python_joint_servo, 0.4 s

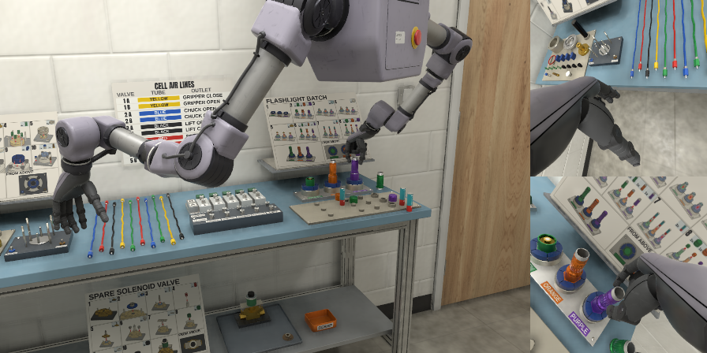R joints -58 73 99 -21 -19 108, 293 -550 985, 0 0 -100, 95 -31 1, 21, tips 15 22 124, 23 71 126, 5 44 74, -11 40 66, -27 37 60. L joints 18 27 85 26 -87 3, 492 451 1021, -37 -5 -93, -93 -7 37, 96, tips 15 12 123, 26 -105 124, 5 -106 125, -16 -106 122, -40 -102 103. Torso joints 662. Base. Camera -441 945 1402, 60 -75 -28, -79 -61 -3
right.servo_j([-1.011, 1.266, 1.723, -0.372, -0.336, 1.887])
right.gripper.move(0.021)
right.move_thumb(0.015, 0.022, 0.124)
right.move_index(0.023, 0.071, 0.126)
right.move_middle(0.005, 0.044, 0.074)
right.move_ring(-0.011, 0.040, 0.066)
right.move_little(-0.027, 0.037, 0.060)
left.servo_j([0.306, 0.468, 1.476, 0.462, -1.524, 0.045])
left.gripper.move(0.096)
left.move_thumb(0.015, 0.012, 0.123)
left.move_index(0.026, -0.105, 0.124)
left.move_middle(0.005, -0.106, 0.125)
left.move_ring(-0.016, -0.106, 0.122)
left.move_little(-0.040, -0.102, 0.103)
torso.move(0.662)
base.move(0.000, 0.000, 0.000)

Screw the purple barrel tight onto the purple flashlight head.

right.servo_j([-1.000, 1.255, 1.727, -0.338, -0.343, 1.850])
right.gripper.move(0.018)
right.move_thumb(0.015, 0.024, 0.124)
right.move_index(0.022, 0.068, 0.126)
right.move_middle(0.005, 0.044, 0.073)
right.move_ring(-0.012, 0.040, 0.065)
